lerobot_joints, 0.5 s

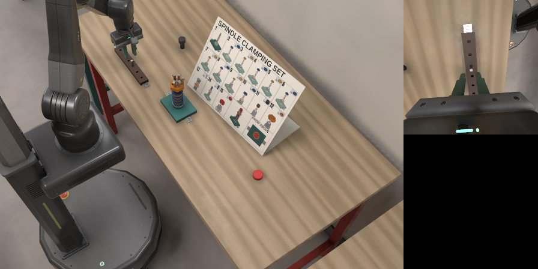R joints -43 34 107 0 39 -46, 386 216 928, 0 -1 -100, -100 1 0, 24. Torso joints 499. Base. Camera -72 -977 2249, 30 46 -83, 83 -55 0
{"j1.pos": -43.1, "j2.pos": 33.9, "j3.pos": 107.4, "j4.pos": -0.3, "j5.pos": 38.9, "j6.pos": -46.2, "grip.pos": 22, "t1.pos": 499.2, "forward.pos": 0.0, "left.pos": 0.0, "turn_left.pos": 0.0}

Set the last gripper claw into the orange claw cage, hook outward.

{"j1.pos": -43.6, "j2.pos": 34.3, "j3.pos": 107.2, "j4.pos": 0.0, "j5.pos": 38.5, "j6.pos": -46.0, "grip.pos": 22, "t1.pos": 499.2, "forward.pos": 0.0, "left.pos": 0.1, "turn_left.pos": 0.0}
